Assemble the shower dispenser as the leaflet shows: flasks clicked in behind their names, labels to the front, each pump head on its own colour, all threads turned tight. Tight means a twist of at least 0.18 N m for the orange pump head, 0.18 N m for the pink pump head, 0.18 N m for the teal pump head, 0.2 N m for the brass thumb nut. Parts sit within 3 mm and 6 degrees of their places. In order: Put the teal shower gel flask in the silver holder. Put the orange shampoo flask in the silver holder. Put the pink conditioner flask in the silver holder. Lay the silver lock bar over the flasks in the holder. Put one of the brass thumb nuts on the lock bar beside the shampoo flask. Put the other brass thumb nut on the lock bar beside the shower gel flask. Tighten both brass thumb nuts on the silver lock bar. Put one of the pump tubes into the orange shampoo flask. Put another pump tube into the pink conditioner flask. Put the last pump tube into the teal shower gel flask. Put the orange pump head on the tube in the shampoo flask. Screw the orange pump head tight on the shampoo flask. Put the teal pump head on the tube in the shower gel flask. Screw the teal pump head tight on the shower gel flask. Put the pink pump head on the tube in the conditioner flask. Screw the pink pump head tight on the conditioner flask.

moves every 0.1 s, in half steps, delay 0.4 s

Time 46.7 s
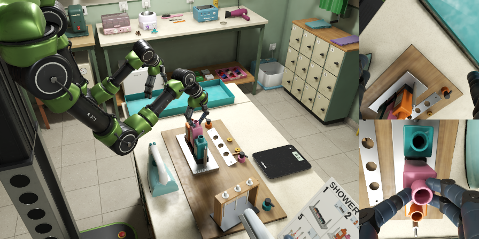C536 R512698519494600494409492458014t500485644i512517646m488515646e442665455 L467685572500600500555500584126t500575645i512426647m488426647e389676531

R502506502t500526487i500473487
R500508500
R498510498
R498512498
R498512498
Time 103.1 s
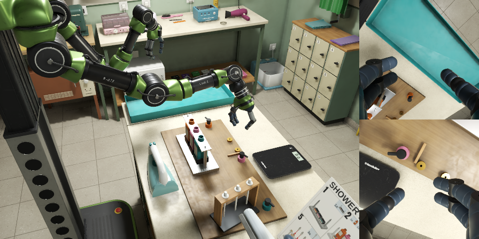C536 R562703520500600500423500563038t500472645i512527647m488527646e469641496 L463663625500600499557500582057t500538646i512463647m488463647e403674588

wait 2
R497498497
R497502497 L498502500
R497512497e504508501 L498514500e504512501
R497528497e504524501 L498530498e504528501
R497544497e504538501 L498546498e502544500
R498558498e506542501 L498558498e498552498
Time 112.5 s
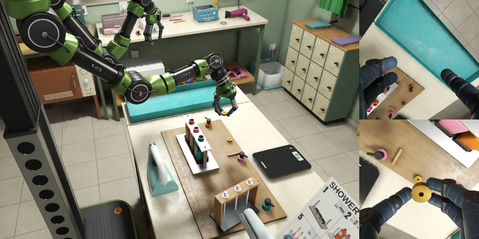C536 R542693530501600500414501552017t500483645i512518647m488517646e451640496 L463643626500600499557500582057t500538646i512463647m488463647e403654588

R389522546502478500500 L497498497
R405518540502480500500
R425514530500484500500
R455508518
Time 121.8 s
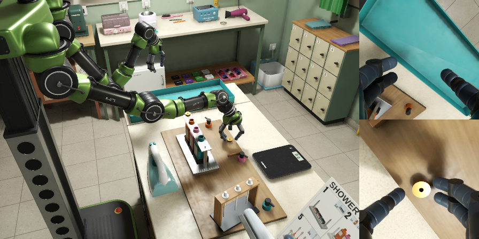C536 R555738540500600500401500516037t500472645i512527647m488527647e464664502 L463682626500600500557500582057t500538646i512463647m488463647e403693588

hold
Ri500501500
hold
R496498499
hold
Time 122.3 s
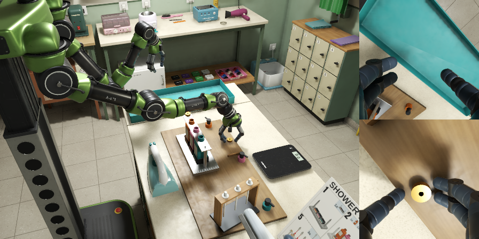C536 R555741540500600500401500516037t500472645i512527647m488527647e464663502 L463682626500600500557500582057t500538646i512463647m488463647e403693588

Rt500499500
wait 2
Rt500505500i500495500m500495500
hold
Ri500495500m500495500
Rt500505500i500495500m500495500
Rt500505500i500495500m500495500
Rt500505500i500495500m500495500
Rt500505500i500495500m500495500
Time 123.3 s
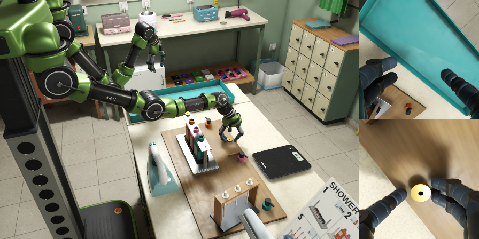C536 R555741541500600500401500516030t500476645i512523647m488523647e464663502 L463682626500600500557500582057t500538646i512463647m488463647e403693588

Rt500505500i500495500m500495500
Rt500501500i500499500m500498500
Rt500504499i500497499m500498499
Rt500507497i500494498m500495498
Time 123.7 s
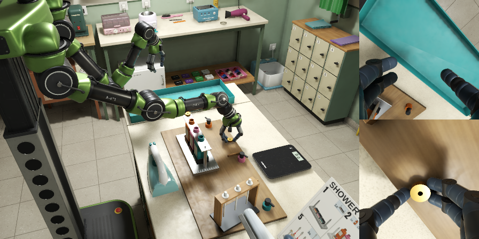C536 R555741541500600500401500516021t500480645i512518647m488518647e464663502 L463682626500600500557500582057t500538646i512463647m488463647e403693588

Rt500510496i500492497m500493497
hold
Rt500510496i500491497m500492497
R497498497t500509497
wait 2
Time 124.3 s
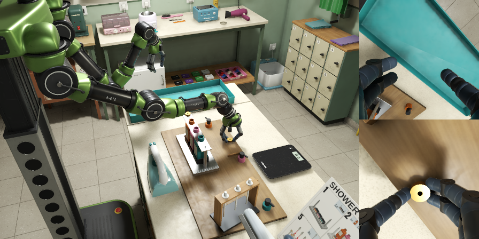C536 R555741541500600500401500516017t500482645i512517647m488516647e464663502 L463682626500600500557500582057t500538646i512463647m488463647e403693588

hold
R497494497e504490501 L498494498
R497482497e504478501 L498482498e504482501
R497468497e504464501 L498468498e504468501
R497450497e504452501 L497452497e506454501
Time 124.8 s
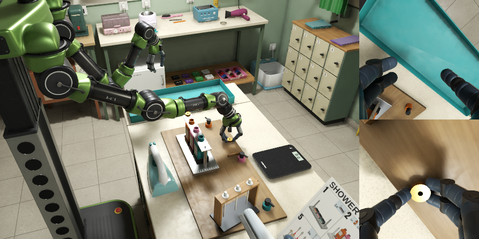C536 R555741541500600500401500516016t500483645i512517647m488516646e464663502 L463682626500600500557500582057t500538646i512463647m488463647e403693588

R497438497e502448500 L497440497e509446504
R497434497e502446500 L496436499e509444504
R497438497e504444501 L498440500e507444504
R497444497e504442501 L498446500e504446501
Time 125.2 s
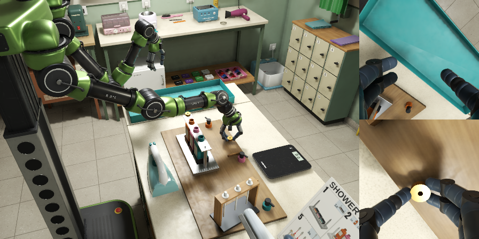C536 R555738541500600500401500516016t500483645i512517647m488516646e464661502 L464679626500600499557500582057t500538646i512463647m488463647e403691588

R498444498e506440501 L498448498e504446501
R498444498e506442501 L498446498e504446501
R497446497e506440501 L498448498e502448500
R497444497e506440501 L498444498e504446501
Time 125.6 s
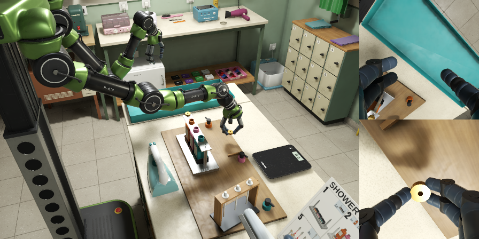C536 R555728540500600500401500516016t500483645i512517647m488516646e464654502 L463669626500600500557500582057t500538646i512463647m488463647e404682589

R497446497e505440503 L498446498e502446500
R497446497e505440503 L497448497e502446500
R497448497e505440503 L497450497e502448500
R497446497e505440503 L498448498e502448500
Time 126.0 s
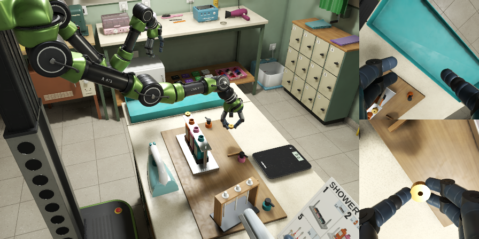C536 R555719540500600500401500516016t500483645i512517647m488516646e464645502 L463660626500600500557500582057t500538646i512463647m488463647e404673589

R497446497e505440503 L498446498e504446501
R497450497e507436504 L498450498e500448500
R497460497e509434504 L496462499e493454496
Re509450504 L496478499e493470496
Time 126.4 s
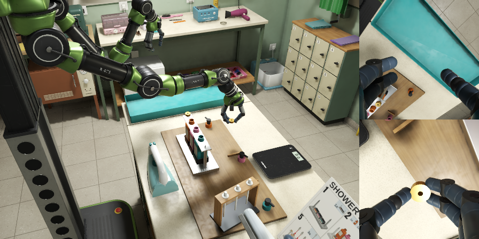C536 R555710540500600500401500516016t500483645i512517647m488516646e464636502 L463651625500600499557500582057t500538646i512463647m488463647e404664589

hold
hold
hold
R481494475500498500500
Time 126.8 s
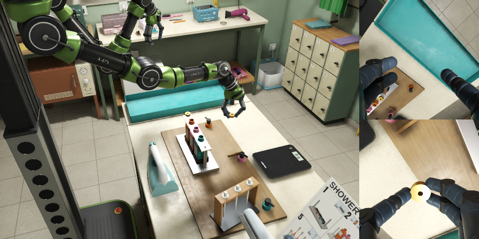C536 R555703540500600500401500516016t500483645i512517647m488516646e464627502 L463644626500600500557500582057t500538646i512463647m488463647e404656588

R463492448500496500500
R440490414500492500500
R426488393502490500500 L497496495
R419486381500488500500
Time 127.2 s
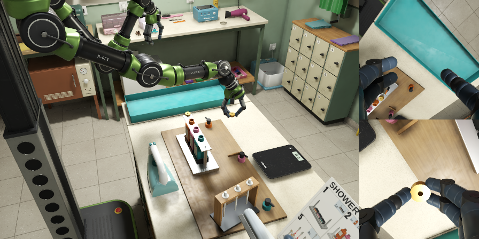C536 R555702540500600500401500516016t500483645i512517647m488516646e464624502 L463644626500600499557500582057t500538646i512463647m488463647e403654588

R415488378500488500500
R417488378500488500500
R417490378500488502500
R419488379500488502500
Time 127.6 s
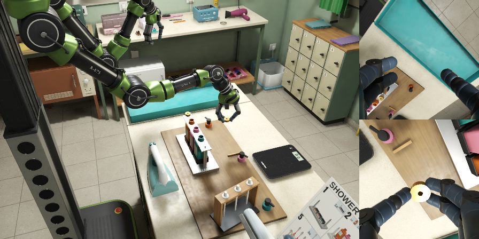C536 R546701527500600500401500512016t500483645i512517647m488516646e452641492 L463643626500600499557500582057t500538646i512463647m488463647e403654588

R422492386500490502500
R436504405500492500500
R452520432500494500500
R472520463
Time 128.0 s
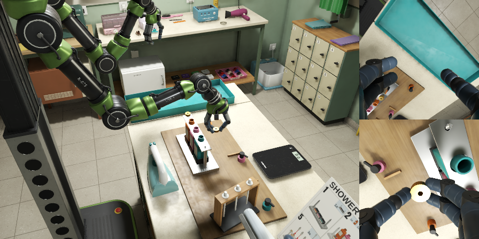C536 R532699507500600501400500505016t500483645i512517647m488516646e435654479 L463643625500600499557500582057t500538646i512463647m488463647e403654588

hold
hold
hold
R498498498
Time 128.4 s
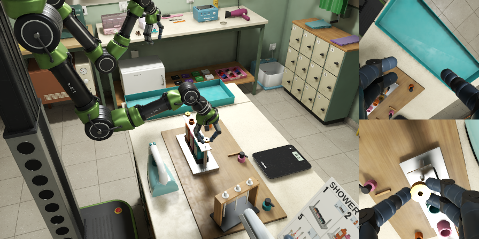C536 R522700492501600501400501500016t500483645i512517647m488516646e422660471 L463643625500600500557500582057t500538646i512463647m488463647e403654588

hold
R498500498498500502500
R500504502496498501500
R502506502
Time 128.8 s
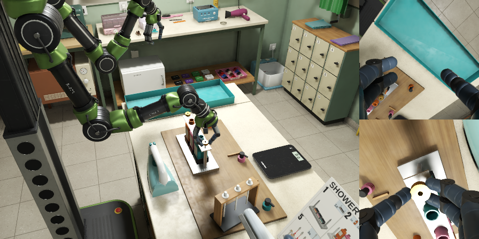C536 R521702491500600501400500500016t500483645i512517647m488516646e420661470 L464643626500600500557500582057t500538646i512463647m488463647e403654588

R500508502
R498508500
R498508500
R498508500
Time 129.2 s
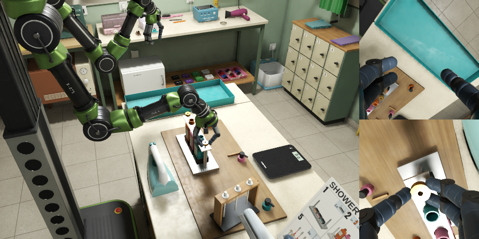C536 R521702491500600499400500499016t500483645i512517647m488516646e421660470 L463643625500600500557500582057t500538646i512463647m488463647e403654588

R498508498
R497510497
R497510497
R498508500
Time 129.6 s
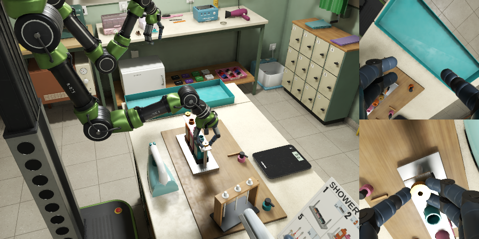C536 R521704491500600499400500499016t500483645i512517647m488516646e421660471 L464643625500600500557500582057t500538646i512463647m488463647e403654588

hold
hold
hold
L509514479500494500500t500491500i500509500m500509500
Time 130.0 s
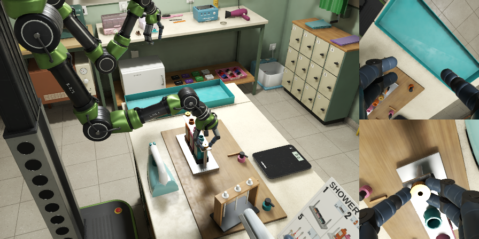C536 R521705491500600499400500499016t500482645i512517647m488516646e420661470 L463643625500600500557500582057t500538646i512463647m488463647e403654588

L520530457500488500500t500497500i500502500m500502500
L533548429500482502500t500489498i500508499m500508499
L542560413500478500500t500494500i500505500m500506500
L549568402500476500500t500495500i500505500m500505500
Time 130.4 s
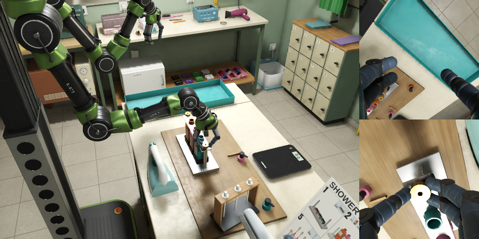C536 R521706491500600499400500499016t500482645i512517647m488515646e420660471 L463643625500600500557500582057t500538646i512463647m488464647e403654588

L550572399502474500500i500502500m500502500
L550572399502474500500t500489497i500509498m500508498
L550572399500474500500t500499500i500502500m500501500
L550574399500474500500t500502500
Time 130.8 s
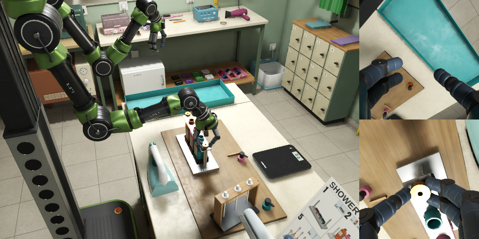C536 R521706491500600499400500499016t500483645i512517647m488515646e420660471 L469652614500600499548501588039t500528645i512471647m488472647e402656582

L549572401500474500500
L550572399500474498500
L550572399500474498500t500501501
L550572399500474498500
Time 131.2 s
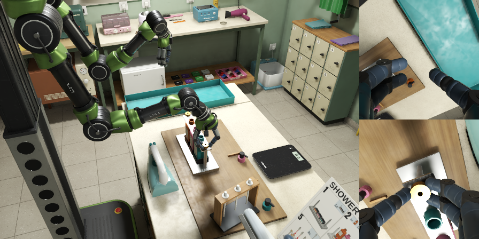C536 R521706491500600499400500499016t500483645i512517647m488515646e420660471 L478664597499600500534500594030t500523644i512476646m488476646e401657575

L549572401498474500500
L549572401498474500500
L549572401498474500500
L549572401500474500500
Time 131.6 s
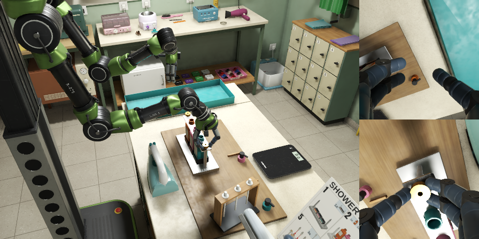C536 R521706491500600499400500499016t500483645i512517647m488515646e420660471 L487677580500600500519500598035t500527645i512474647m488474647e404655569

L549568404500476498500
L542558417500478498500
L531544435498482498500
L517526461
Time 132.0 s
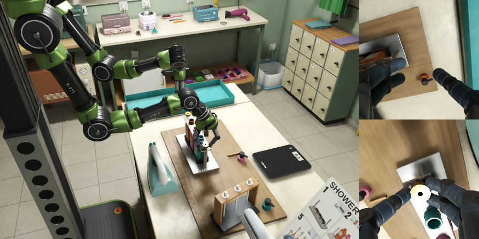C536 R521706491500600499400500499016t500483645i512517647m488515646e420660471 L496690563499600500504500600035t500527646i512474647m488474647e411651562

hold
hold
L498500500500500500500
hold
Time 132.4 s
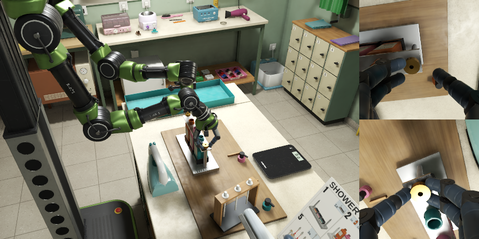C536 R521706491500600499400500499016t500483645i512517647m488516646e420660471 L503699550499600501492499600035t500527646i512474647m488474647e420644556

hold
hold
L498510502t500497499i500502500m500502500
L497522503t500489497i500507498m500507498
Ri500490496m500493498 L497530503t500496499i500503499m500503499
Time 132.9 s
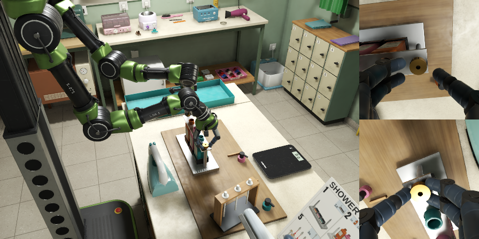C536 R521706491500600499400500499016t500483645i512517647m488516646e420660471 L503700548500600500490500600035t500527646i512474647m488474647e422643554

L498528502t500490497i500508498m500508498
L496520499t500503501i500499501m500499501
hold
Lt500506502
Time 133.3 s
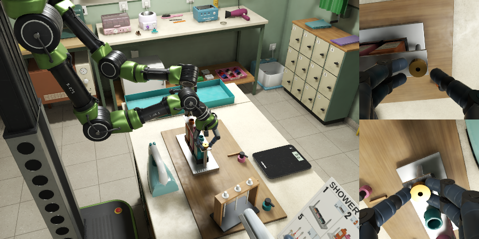C536 R521706491500600499400500499016t500483645i512517647m488516646e420660471 L503703548499600500491500600026t500521644i512478646m488478646e422643554

L498500502
hold
hold
hold
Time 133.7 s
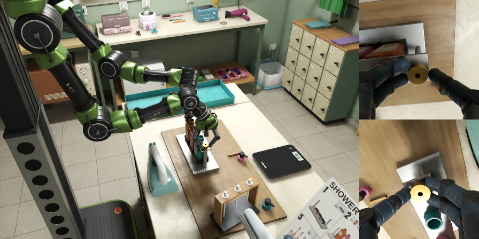C536 R521706491500600499400500499016t500483645i512516646m488516646e420660471 L503706548500600500491500600026t500522645i512479646m488478646e422643554

hold
L500498502
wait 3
R498500498 Lt500496500i500504500m500504500
R499500496500502500500 L496498499498502498500t500495500
R499502496m500492498 Lt500495500i500504500m500504500
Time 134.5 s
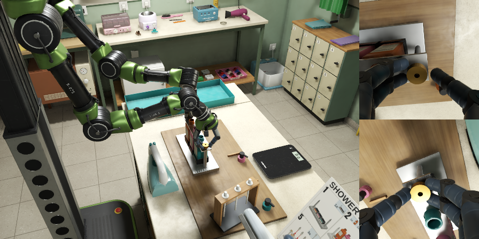C536 R521706491500600499400500499016t500483645i512516646m488516646e420660471 L503706548500600500490500600029t500524645i512478646m488478646e422643554

R499502494500508498500 L496500499498510498500t500495500i500501500m500504500
R499502494500538498500 L498500498500546500500t500495500i500499500m500504500
R497502493500572500500 L500500498500588500500t500495500m500499500
R497502493500598500500 L500498498500618500500t500498499i500503499m500502499
R497502495498606500500 L498498500500626498500t500494497i500506498m500505498
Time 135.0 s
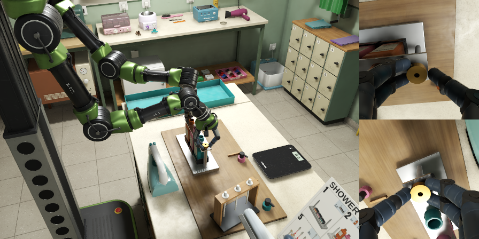C536 R521706491499600499400499500016t500483645i512516646m488516646e420660471 L503706548500600500491500600021t500520645i512481647m488481646e422643555

R498498500500490500500 L498498500500488500500t500490495i500509497m500509497
Li500508498
hold
L498496498502476498500
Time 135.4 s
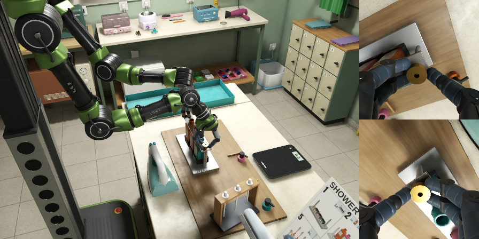C536 R521706490499600500405499531016t500482645i512516646m488516646e422660472 L504706548500600499531501595019t500517646i512480647m488482647e415648556

hold
R498498502500500500500
hold
hold
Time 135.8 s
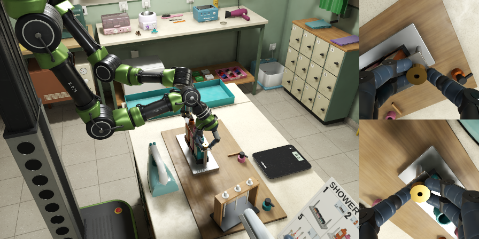C536 R521706491499600500405499530016t500482645i512516646m488515647e422660472 L504706548499600499528501596016t500516645i512482646m488483646e416648556

hold
Ri500492497m500493497 Lt500491497i500506498m500507498
Rt500504499i500496499m500497499 Lt500496499i500502499m500503499
Rt500499500i500501500m500501500 Lt500501500i500499500m500499500
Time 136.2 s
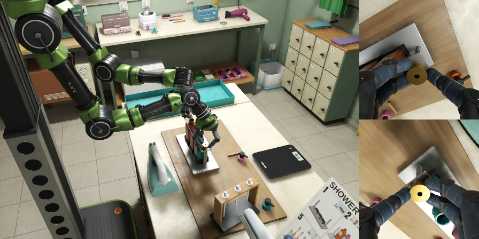C536 R521706491499600500404499528016t500482645i512516646m488515647e422660472 L504706548500600499525501597016t500517645i512483646m488483646e416648556

Rt500498500i500502500m500502500 Lt500502500i500498500m500498500
Rt500497500i500503500m500503500 Lt500503500i500497500m500497500
Rt500496500i500504500m500504500 Lt500503500i500496500m500496500
Rt500493500i500507500m500509500 Lt500507500i500494500m500494500
Rt500495500 Lm500495500
Lm500496500
Rt500499500i500502500m500502500 Lt500502500
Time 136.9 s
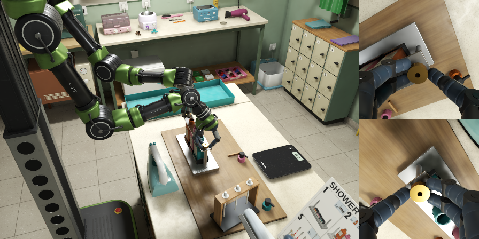C536 R521706491499600500404499528021t500480645i512518646m488517647e422660472 L504706548500600499525501597021t500520645i512480646m488481646e416648556

hold
hold
hold
hold
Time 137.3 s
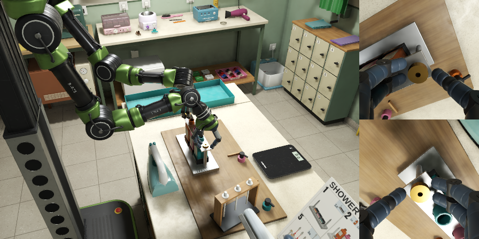C536 R521706491499600500404499528035t500474645i512525646m488526647e422660472 L504706548500600499525501597034t500526645i512475646m488475646e416648556

R498498502
R499498504500498500500
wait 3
R497500497498498498500t500502500i500499500m500498500 Lt500499500i500501500m500501500
R497502495499494496500 L495500503502492500500
R497502495498470498500t500505499i500496499m500496499 L495500503502456500500t500495499i500503499m500503499
R498500500498448498500t500501500i500499500m500499500 L496498501500424500500t500500501i500500501m500500501
R498500500500452498500t500505499i500497500m500496499 L496498501500430500500t500496499i500503500m500503500
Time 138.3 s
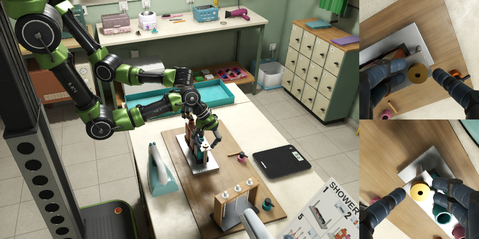C536 R522706491499600500404499527035t500473645i512525646m488526647e422660472 L504706548500600499525501597035t500527645i512475646m488474646e416648556

R498500502500472498500t500500501m500499501 L498498502502458500500t500499501i500502501m500502501
Rt500503500m500498500 L497498503502484500500t500497499i500502499m500502499
Rt500499500m500500501 Lt500493499i500505499m500505499
Rt500499500 Lt500500501i500501500m500501500
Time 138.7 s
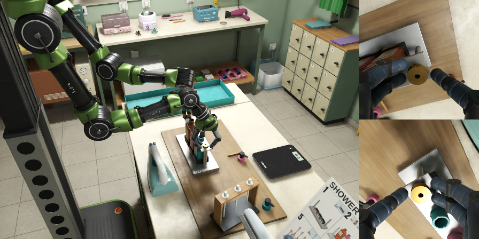C536 R521706490500600499401500513029t500477645i512523646m488523646e421660471 L503706548500600499506501600030t500524645i512476646m488476646e419645555

L496498501t500502501
hold
Li500499500
hold
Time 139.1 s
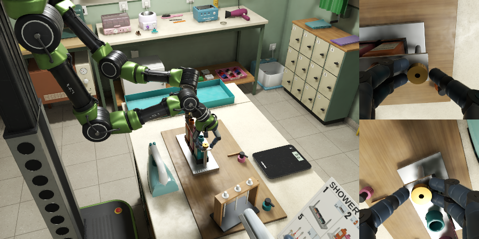C536 R522706490501600500400501501026t500479645i512521646m488522647e420661470 L503706548500600500487500599025t500521645i512479646m488479646e422643554

Rm500500499
L496498501
hold
hold
hold
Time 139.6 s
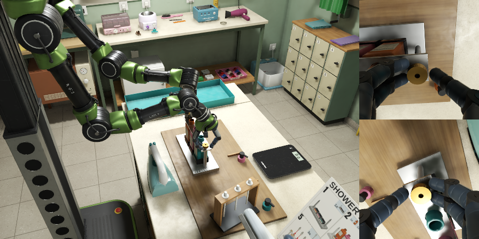C536 R522706490501600500400501501027t500477645i512521646m488522646e420661470 L503706548500600500487500599027t500523646i512478646m488479646e422643554

Rt500505500i500496500m500496500 Lt500494500i500504500m500505500
R498498502500502502500
Ri500496500m500496500 L498498502498502500500t500494500i500504500m500505500
R498498502500510502500t500505500i500496500m500496500 L498498502498510500500t500499500i500504500m500499500
R498498502500546500500t500502500i500499500m500499500 L498500500498548500500t500498499i500500501m500501500
R496498499500588500500t500505498i500497499m500497499 L498500500500590500500t500494498i500503499m500504499
R496498499500620500500t500509496i500494498m500494498 L500500500500620498500t500490497i500505498m500508498
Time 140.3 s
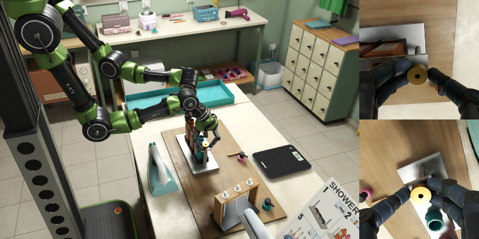C536 R521706490500600500400500502021t500481645i512519646m488519646e420661470 L503706548500600500487500599020t500519646i512481646m488482647e422643554

R496498499498634500500t500510495i500493497m500493497 L498498502500634498500t500487495i500508497m500509497
R498496500498638500500t500511496i500493498m500493498 L498498500500638498500
R498496500496634499500 L500496498501636496500
R498498502500458500500 L503498497500460498500
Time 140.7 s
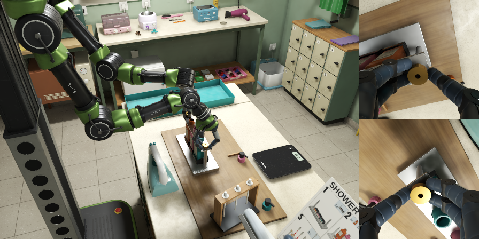C536 R521706490499600500405499532018t500482646i512517646m488518646e421660472 L503706548499600499519501598018t500518646i512482647m488483647e418646555

Ri500495498 L506498491499414498500
Rm500497499
hold
Ri500496499
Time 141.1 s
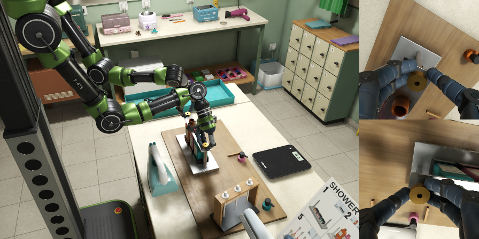C536 R521706490500600500453500588017t500481645i512515646m488515646e431657476 L502706550498600501580501559016t500518646i512489644m488480647e406654560

Rm500493498
L500500502500502500500
hold
hold
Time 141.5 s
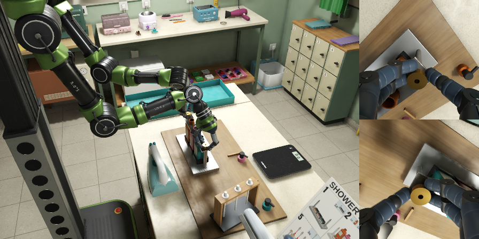C536 R521706490499600500421499561018t500482645i512516646m488517646e426659474 L502706549498600500548501587014t500516645i512490644m488480647e411651558

L500500500
L498498500500500500500
hold
hold
